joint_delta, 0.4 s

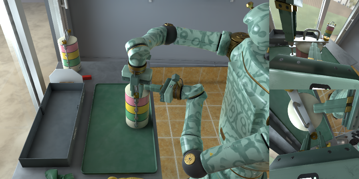R joints 101 22 -78 88 -136 130 125, 518 -90 239, 0 -1 -100, -96 28 -1, 23. L joints 62 -1 -85 111 7 -100 -78, 469 -152 222, 90 -41 -14, -41 -91 0, 0. Torso joints 290. Base. Camera 545 688 906, -2 -77 -64, -100 2 0

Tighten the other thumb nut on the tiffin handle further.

R500498501496498501506516 L497500501492515503496501 B500500500
